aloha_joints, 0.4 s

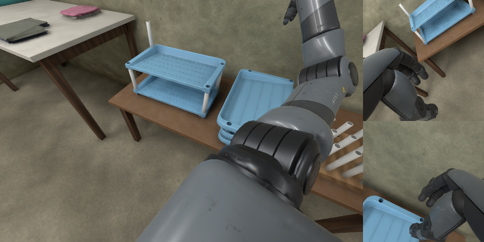R joints -29 83 70 74 43 -102 37, 209 -828 958, 0 0 -100, 9 -100 0, 42, tips 17 17 124, 26 76 125, 6 76 124, -13 41 66. L joints 61 56 -14 100 98 -99 -15, 562 179 933, 0 0 -100, -36 93 0, 47, tips 17 -15 123, 26 -78 124, 6 -79 124, -15 -78 121. Torso joints 378. Base. Head -50 50. Camera 99 -60 1129, 41 -49 -77, -77 -64 0
[1.064, 0.974, -0.252, 1.745, 1.713, -1.729, -0.260, 0.49, 0.017, -0.015, 0.123, 0.026, -0.078, 0.124, 0.006, -0.079, 0.124, -0.015, -0.078, 0.121, -0.504, 1.453, 1.223, 1.293, 0.759, -1.772, 0.650, 0.44, 0.017, 0.017, 0.124, 0.026, 0.076, 0.125, 0.006, 0.076, 0.124, -0.013, 0.041, 0.066, 0.378, 0.000, 0.000, 0.000, -0.873, 0.873]

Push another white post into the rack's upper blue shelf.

[1.064, 0.973, -0.253, 1.744, 1.713, -1.728, -0.260, 0.49, 0.017, -0.015, 0.123, 0.027, -0.078, 0.124, 0.006, -0.080, 0.124, -0.015, -0.079, 0.121, -0.504, 1.453, 1.223, 1.294, 0.758, -1.773, 0.651, 0.44, 0.017, 0.017, 0.124, 0.026, 0.076, 0.125, 0.006, 0.077, 0.124, -0.013, 0.041, 0.066, 0.378, -0.117, 0.005, -0.091, -0.873, 0.873]
